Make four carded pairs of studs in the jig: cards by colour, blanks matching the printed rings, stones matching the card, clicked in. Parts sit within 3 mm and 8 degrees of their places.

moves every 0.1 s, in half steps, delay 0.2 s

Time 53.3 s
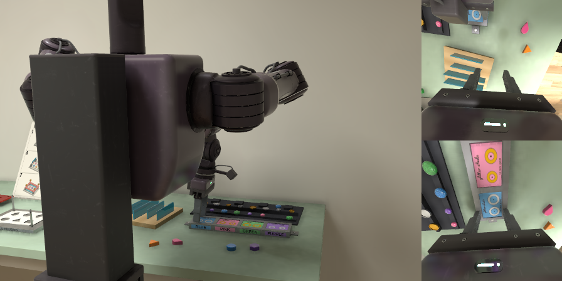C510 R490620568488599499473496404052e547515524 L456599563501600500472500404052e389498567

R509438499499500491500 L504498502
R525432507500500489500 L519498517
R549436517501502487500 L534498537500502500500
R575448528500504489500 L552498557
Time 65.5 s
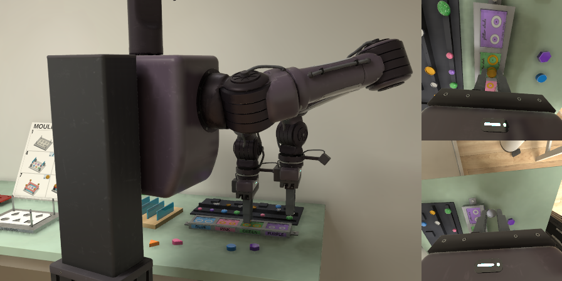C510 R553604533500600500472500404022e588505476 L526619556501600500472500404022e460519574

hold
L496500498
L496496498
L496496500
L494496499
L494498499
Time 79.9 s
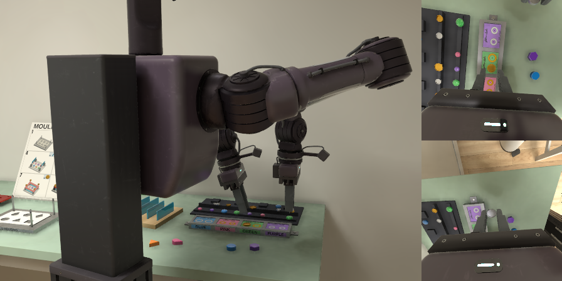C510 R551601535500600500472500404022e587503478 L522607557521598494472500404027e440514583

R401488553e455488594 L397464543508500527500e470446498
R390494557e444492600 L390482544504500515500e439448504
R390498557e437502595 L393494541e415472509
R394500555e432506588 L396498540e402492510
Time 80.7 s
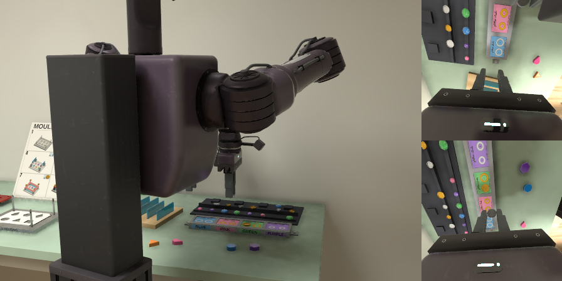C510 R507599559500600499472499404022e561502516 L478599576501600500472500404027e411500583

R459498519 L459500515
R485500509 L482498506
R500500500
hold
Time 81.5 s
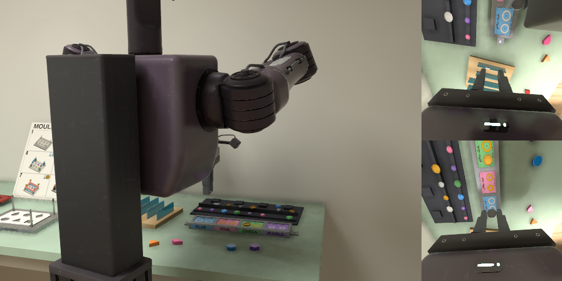C510 R497599565500600500472500404022e551504522 L468599580500600500472500404027e400501582

L503500497
L503498497
hold
hold
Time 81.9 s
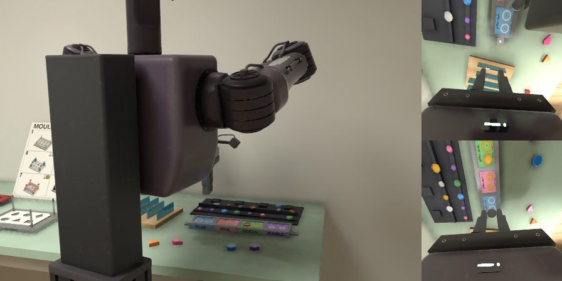C510 R497599565500600500472500404022e551504522 L468599580500600500472500404027e400501582

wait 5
R501506498
R502516496
R502528496
R501538498
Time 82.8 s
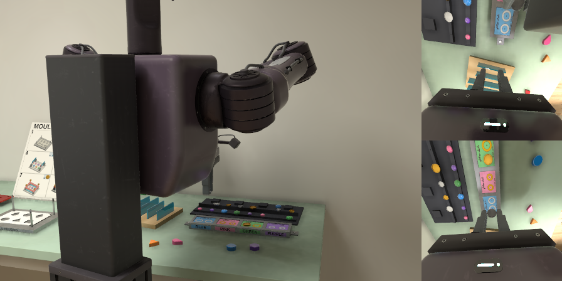C510 R497600565500600500472500404022e551505523 L468599580500600500472500404027e400501582

R501544498
R500548496
R499546497
R501540498
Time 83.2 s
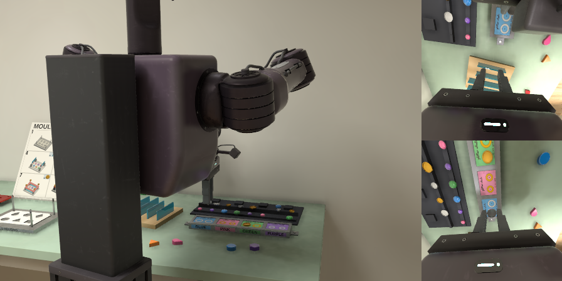C510 R497609565500600499472500404022e550510524 L468599580500600500472500404027e400501582

R502528496
R502518496
R502508496
R501502498
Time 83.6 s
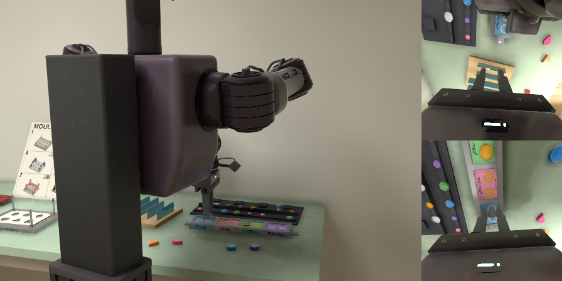C510 R497617565500600500472500404022e550515525 L468599580500600500472500404027e400501582

hold
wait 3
R502498496
R503498497
hold
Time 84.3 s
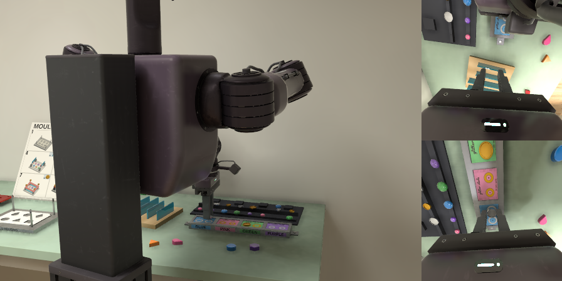C510 R497618564500600500472500404022e550515525 L468599580500600500472500404027e400501582

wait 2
R499500497
R499502497
R499506497
R501506498
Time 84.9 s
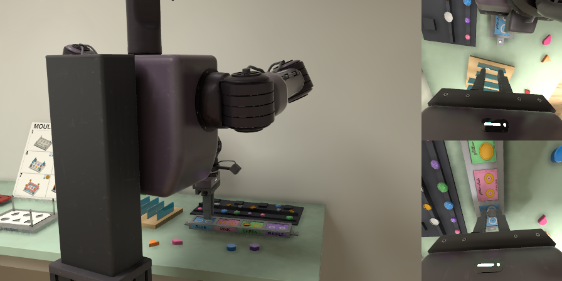C510 R497618565500600500472500404022e550515525 L468599580500600500472500404027e400501582

R501504498
hold
hold
hold
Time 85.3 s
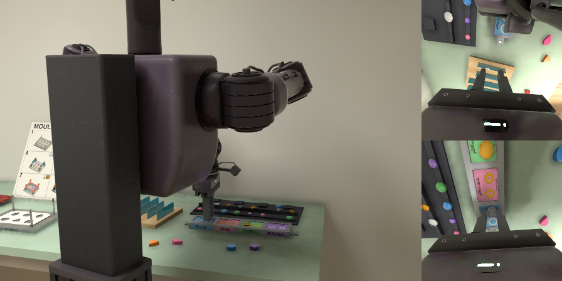C510 R497620565500600500472500404022e549516525 L468599580500600500472500404027e400501582

R500506496
R500510496500500500510
R501508498502500501505
hold
hold
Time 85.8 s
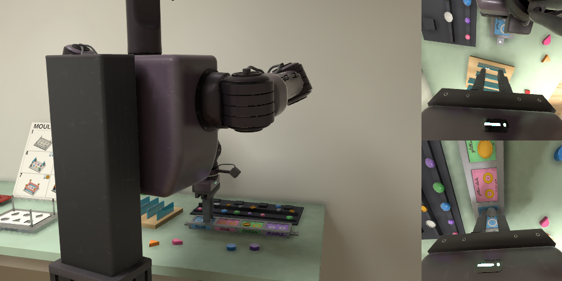C510 R497621564500600500472500404022e549517525 L468599580500600500472500404027e400501582

hold
hold
R503498499 L501498498500500500504
R503486499e493486501
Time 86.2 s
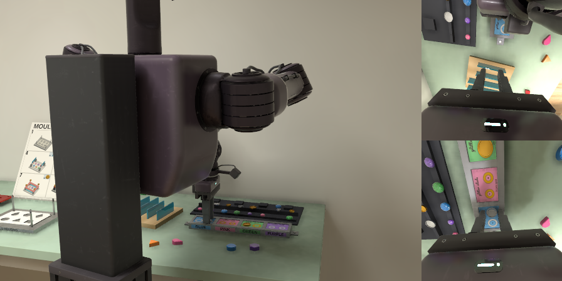C510 R497621564500600500472500404027e549517525 L468599580500600500472500404027e400501582

R501470498500500500505e501478498
R502452496e504474495
R506436501 L504498500
R525430513 L519498511
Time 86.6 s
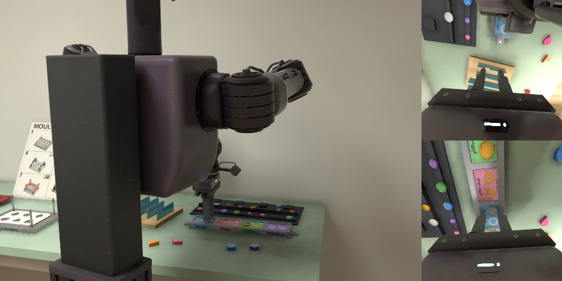C510 R497617565500600500472500404027e550512525 L468599581500600500472500404029e400501582

R545432526500502500500 L537498525500502500500
R568448544 L558500538
R582464557500502500500 L576498546502502501500
R589480562500504500500 L583498549502504501500
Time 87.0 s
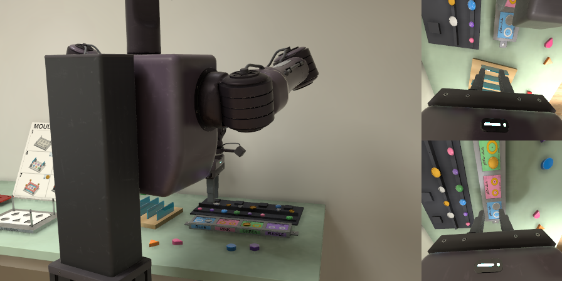C510 R504602569500600500471500404032e554505521 L474599585500600500471500404031e408501583

R586492563e492498503 L582498548500504500500e589500501
R581498561500502500500e483502510 L580498547
R574498556501502498500 L575496543501502498500
R554498543501502498500 L557498529501504498500
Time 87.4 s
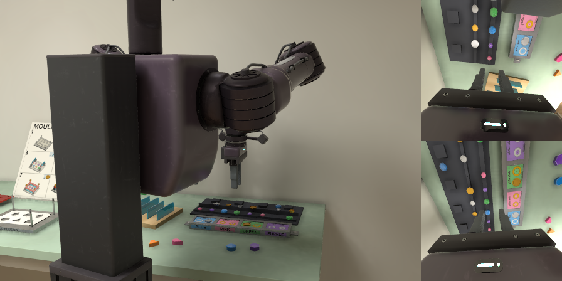C510 R523599584500600500469500405032e554504521 L492599596499600499469499405031e427501584

R530498526 L539498517
R511498509 L517498505
L504498500
hold
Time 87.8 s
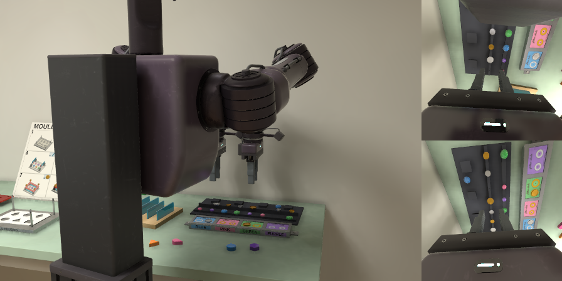C510 R534599593500600499468500405032e551505523 L504599602500600499468499405031e436503582

hold
R501500498
Le515482491
Le522464483
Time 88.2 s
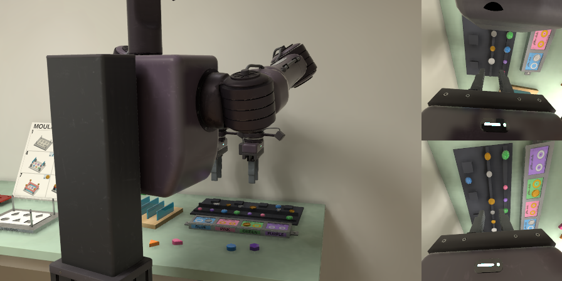C510 R534599593500600500468500405032e551505523 L504599602500600500468500405031e436503582

Le523464482
Le523468482
Le524470480
Le520476483
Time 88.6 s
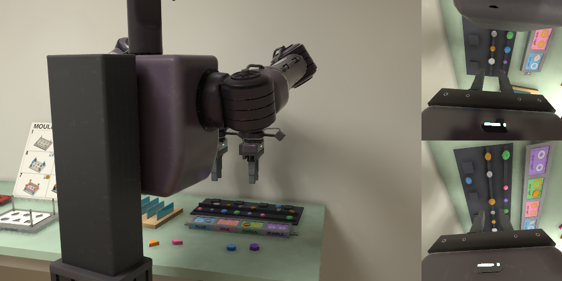C510 R534599593500600500468500405032e551505523 L504599602500600500468500405031e440494579

hold
hold
hold
hold
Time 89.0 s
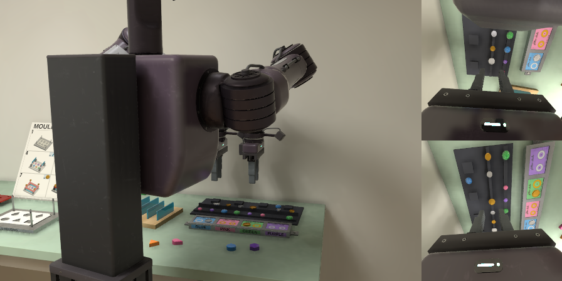C510 R534599593500600500468500405032e551505523 L504599602500600500468500405031e442491576

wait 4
R499508497 L499508497
R499518497 L499518497e505524509
R499534497 L499532497e504540515
R499544497 L498544499e506550518
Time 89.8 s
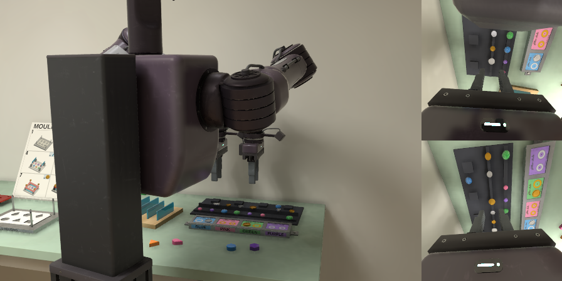C510 R534600593500600500468500405032e551507523 L504601602500600500468500405031e442493577

R500552496 L500552500e506558518
R502554496 L498554499e504562517
R500552496 L497552497e505562513
R499544497 L499546497e508552508
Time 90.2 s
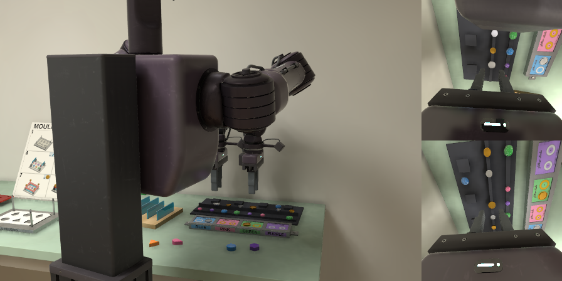C510 R534609593500600500468500405032e550511525 L504609603500600499468500405031e442501580

R499534497 L499534497e505538504
R499522497 L499520497e506530502
R500510496 L499510497
hold
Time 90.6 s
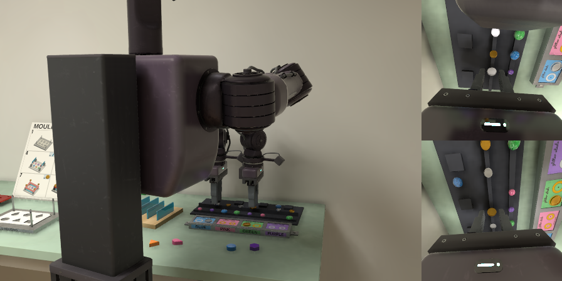C510 R534620593500600500468500405032e548518526 L504620603500600500468500405031e441512583

hold
hold
R499498497500500500487 L499498497500500500488
hold
hold
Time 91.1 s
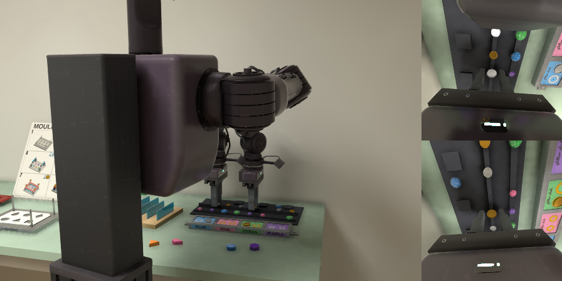C510 R534621593500600500468500405032e548518526 L504621603500600500468500405031e442513583

R502498496
hold
hold
R500496496 L499496497500500500496
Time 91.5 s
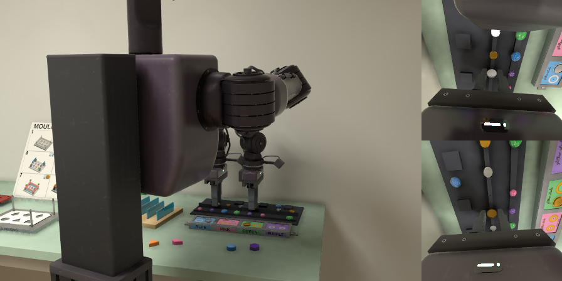C510 R534621593500600500468500405022e548518526 L504621602500600499468500405022e442513583

R500484496500500500496 L499484497
R499470497 L499470497
R500452496 L499450497
R498438488 L498436490
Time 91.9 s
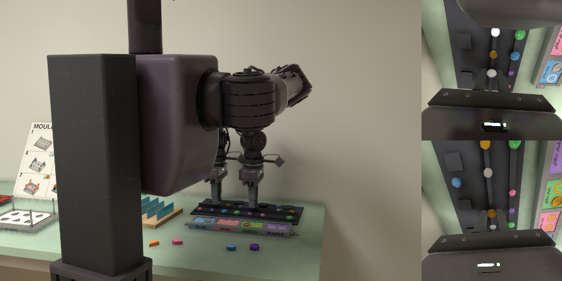C510 R534618593500600500468500405022e549516526 L504618603500600500468500405022e441511583

R500430465 L488430467
R498432438500498500500 L478434440500498500500
R498446408e565456445 L467446414500496500500e461464501
R497464385499496502500e571466435 L461462394499496502500
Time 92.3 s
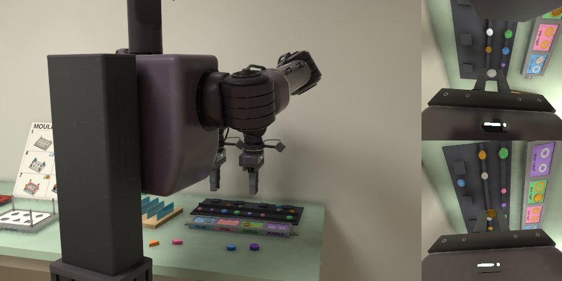C510 R533604586500600500469500405022e557507520 L501604596501600500468500405022e434503583

R496482378499496502500e565480434 L457482388499496502500
R496494387498496499500 L460494396499496502500
R498500419 L470500422
R498502449497498501500 L481502453500498500500
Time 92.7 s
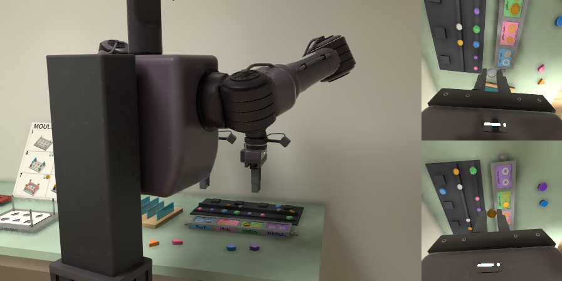C510 R533598561501600501472501404022e572501505 L492599573500600500471500404022e425499583

R498502475 L491502476
hold
R499500497500500500500
hold
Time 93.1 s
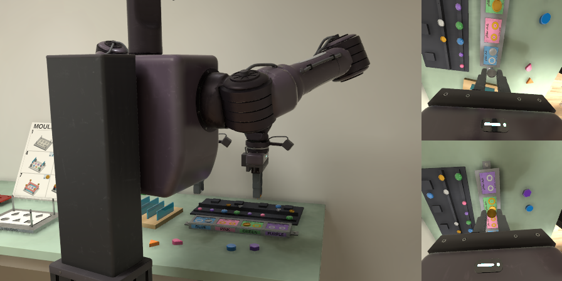C510 R533599554500600500472500404022e575501501 L490599566500600500472500404022e424499583

hold
hold
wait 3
R499506497 L499506497
R499516497 L499516497
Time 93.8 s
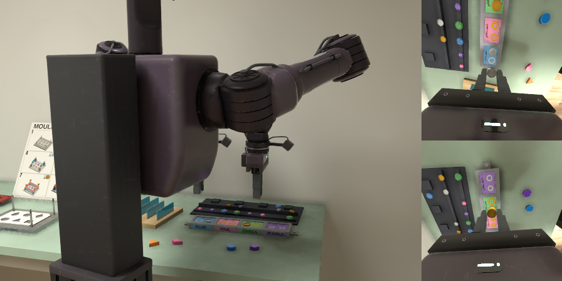C510 R533599554500600500472500404022e575501501 L490599567500600500472500404022e424499583

R498528499 L498530499
R498538499 L500538500
R498544499 L501544498
R498548499 L498548499
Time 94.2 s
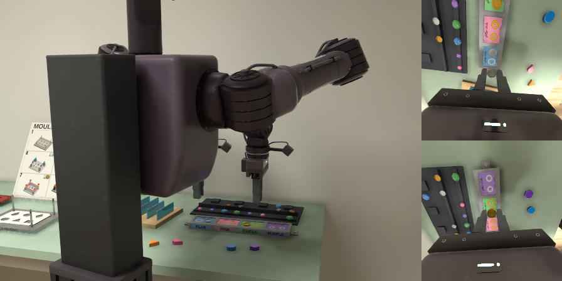C510 R533605554500600500472500404022e575504502 L490605566500600500472500404022e426503584

R498544499 L496546498
R498538499 L499540497
R499530497 L499530497e513516501
R499520497 L501518498e509504499
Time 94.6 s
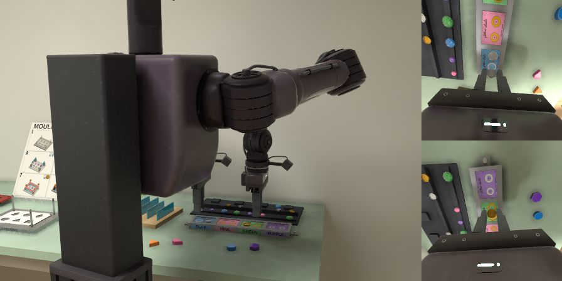C510 R533615554500600500472500404022e575510505 L490616566500600500472500404022e428509585

R499508497e495502507 L501508498e504504500
hold
L498498499
hold
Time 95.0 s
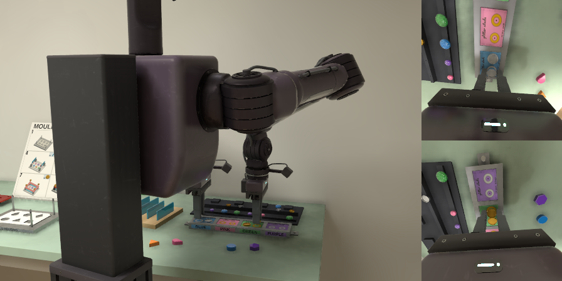C510 R533618554500600500472500404022e574511506 L490618566500600500472500404022e430510585

hold
hold
R498500499
hold
R498498499
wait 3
R498500499 L499500497
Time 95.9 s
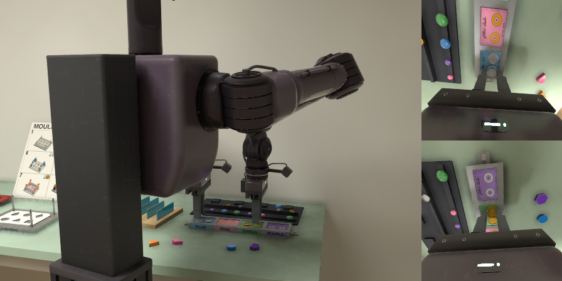C510 R532618554500600500472500404022e574511506 L490618567500600500472500404022e429510585

R500504500 L498502499
R501506498 L498506499
R499506497 L499508497
L499504497
hold
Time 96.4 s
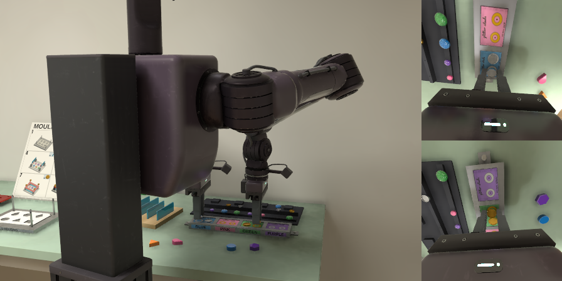C510 R532619555500600500472500404022e574512506 L490620566500600500472500404022e430511585

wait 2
R499500497
R499496497
R500494496
hold
R499498497
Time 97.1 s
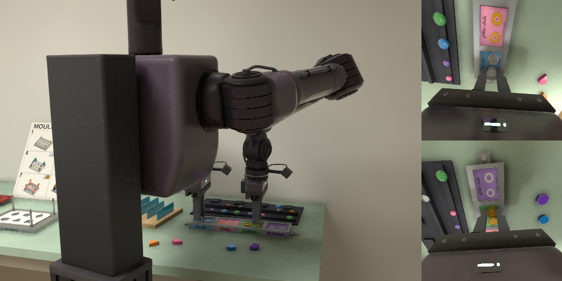C510 R533619555500600500472500404022e574512506 L490620567500600500472500404022e430511585

R498502499
R498504499
R499506497
hold
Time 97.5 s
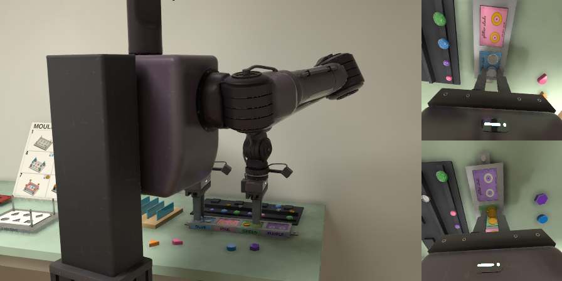C510 R532619554500600500472500404022e574512506 L490620566500600500472500404022e430511585

hold
hold
R499506497 L499506497
R499512497500500500510 L499512497500500500510
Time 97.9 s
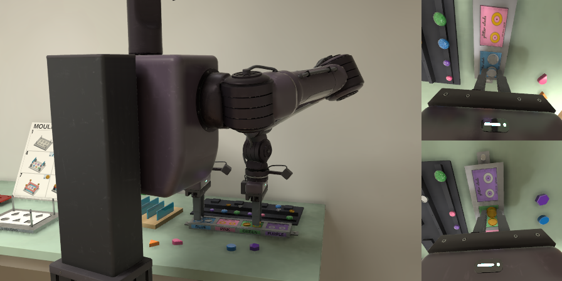C510 R532619554500600500472500404022e574512506 L490620567500600500472500404022e430511585

R498510499500500500505 L498508499500500500505
R500502500
hold
L499502497
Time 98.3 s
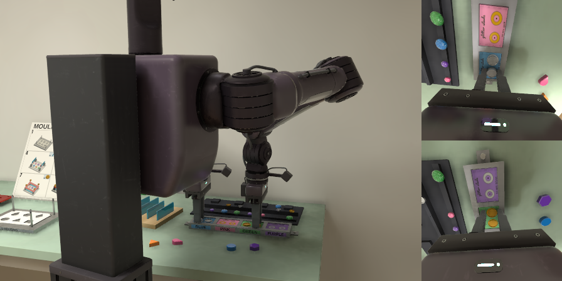C510 R532621554500600500472500404032e574513506 L490621567500600500472500404032e430512585

hold
R500498500 L500500500
R500490500 L500492500
R498478499 L500480500
